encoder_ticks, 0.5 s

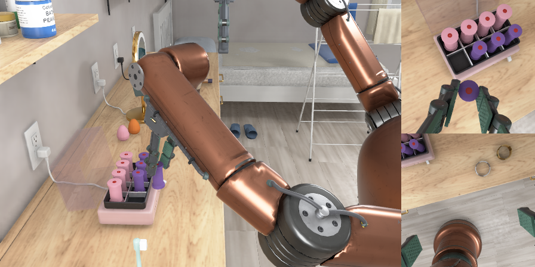R joints 167 61 -133 51 -43 115 -168, 624 -284 1168, 0 0 -100, 0 -100 0, 138. L joints 115 41 -50 60 -94 99 5, 771 3 967, 25 -24 -94, -66 -75 1, 29. Torso joints 120. Camera 651 722 1410, 3 -89 -45, -100 -3 0
3951,2746,536,2631,1553,3359,134,138,3361,2511,1474,2732,980,3169,2101,29,120

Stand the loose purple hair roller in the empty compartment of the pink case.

3951,2746,536,2630,1554,3360,134,138,3413,2413,1452,2488,956,3131,1918,21,121
